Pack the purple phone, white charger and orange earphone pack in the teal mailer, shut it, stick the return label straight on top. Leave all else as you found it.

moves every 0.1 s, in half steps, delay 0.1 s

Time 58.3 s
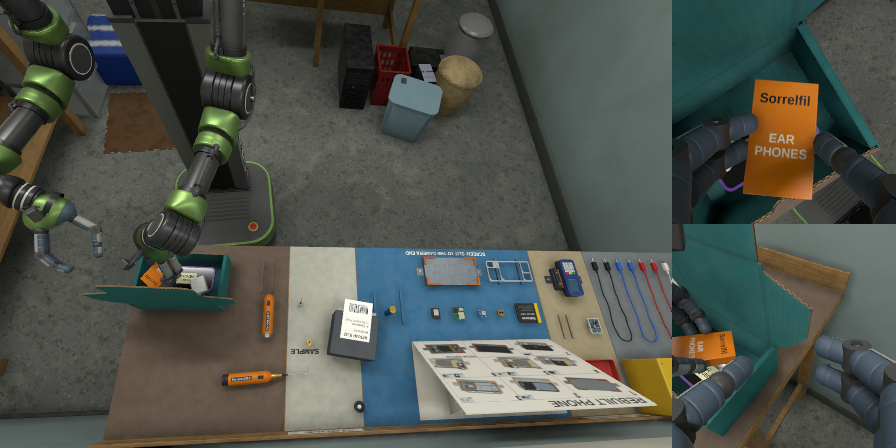C565 R382693306549550429420493440045t500468646i512530646m488530646e357657420 L416711306481595475421500562042t500530646i512473646m488468647e458650394

L499498502500502500500
hold
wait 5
R503498502
hold
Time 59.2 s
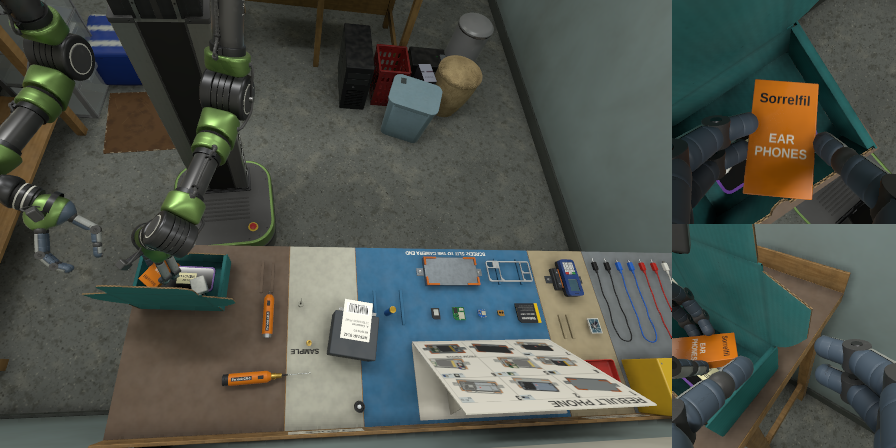C565 R382693306549550429420493440045t500468646i512530646m488530646e357657420 L416711306481595476422500563042t500530646i512473646m488468647e457650393

hold
hold
hold
L500522496
L502544489
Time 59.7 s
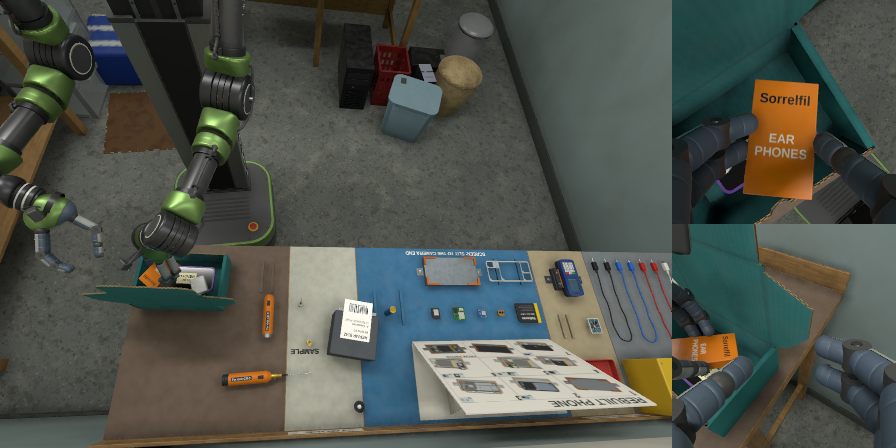C565 R382693306549550429420493440045t500468646i512530646m488530646e357657420 L416711306481595476422500563042t500530646i512473646m488468647e457650393

L503562488
L503570488
L502568492
L501564498
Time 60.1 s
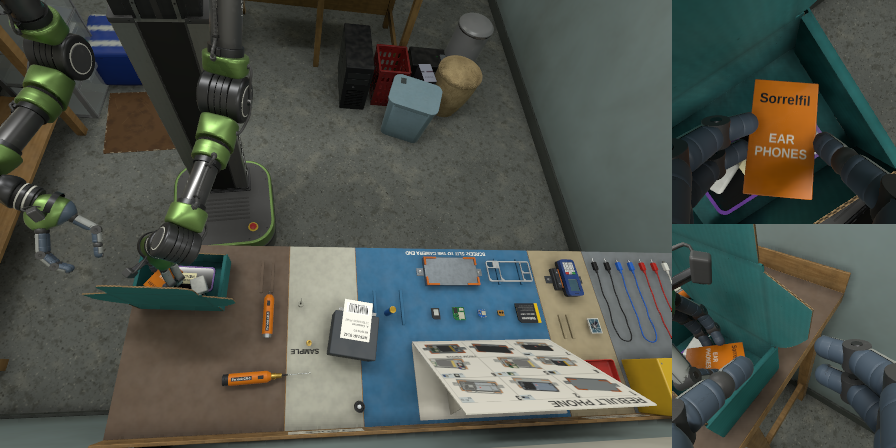C565 R382693306549550429420493440045t500468646i512530646m488530646e357657420 L416721304481595476422500563042t500530646i512473646m488468647e457648390

L502556501
L501548503
L501532503
hold
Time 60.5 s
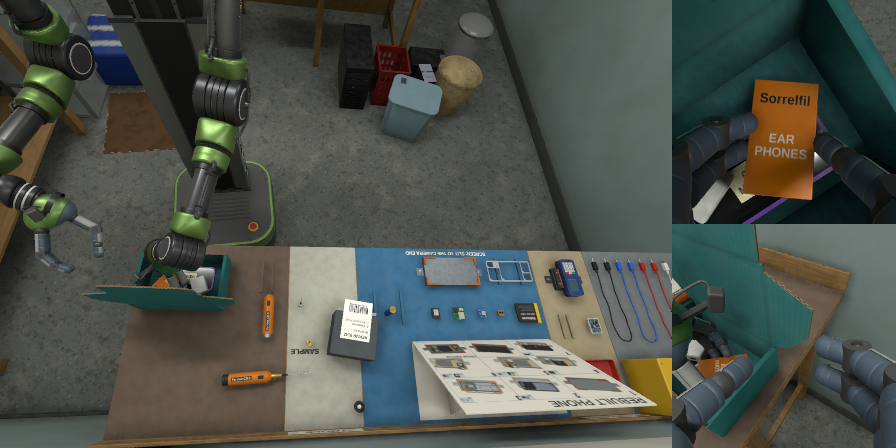C565 R382693306549550429420493440045t500468646i512530646m488530646e357657420 L416730304481595476422500563042t500530646i512473646m488468647e456646386

hold
hold
hold
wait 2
Lt500493498i500500501
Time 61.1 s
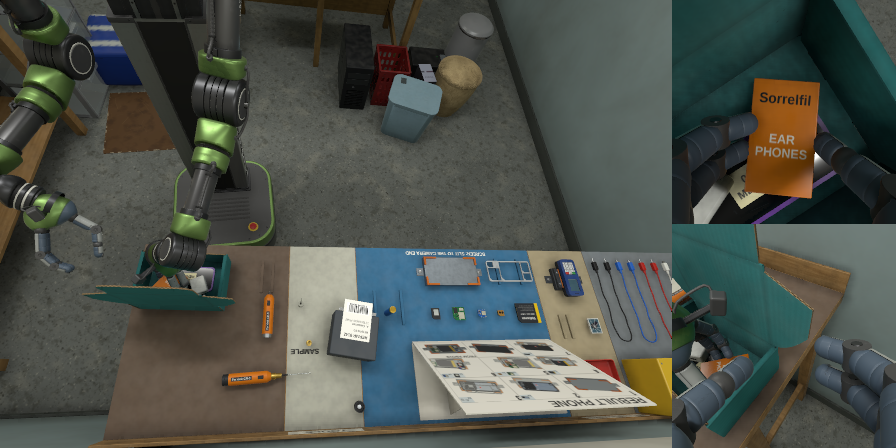C565 R382693306549550429420493440045t500468646i512530646m488530646e357657420 L416731303481595475422501563042t500530646i512473646m488468647e456645385

Lt500497499m500505499
Lt500501500i500499500m500499500
Lt500502500i500498500m500498500
Lt500503500i500497500m500497500
